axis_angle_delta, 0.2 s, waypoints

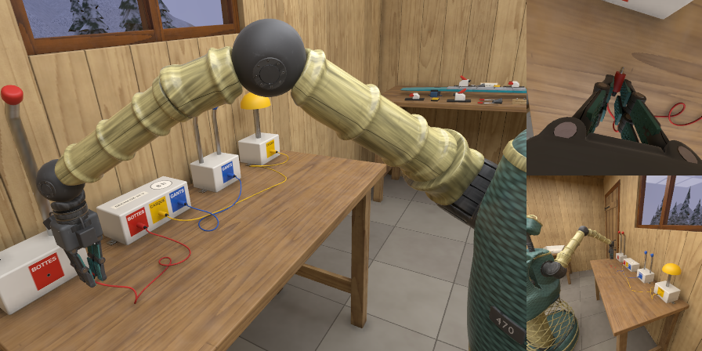R 883 -439 68, 0 -2 -100, -82 -58 1, 13. Base. Camera 662 320 548, -23 -89 -38, -95 28 -8

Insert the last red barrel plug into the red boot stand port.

position: 4.6 -1.0 -0.8; rotation: 0.06 -0.26 0.96 2.6; gripper: 0.0
base: 0.0 0.0 0.0
